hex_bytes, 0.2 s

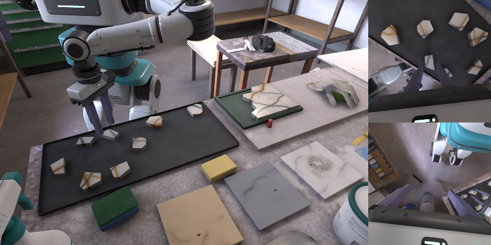R -599 217 687, 0 100 0, 98 0 -21, 128. L -264 459 546, 0 100 0, -39 0 -92, 45. Camera 508, -1 64 77, 100 2 0

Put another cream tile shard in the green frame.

800800800800800800000809800880800800800A5C
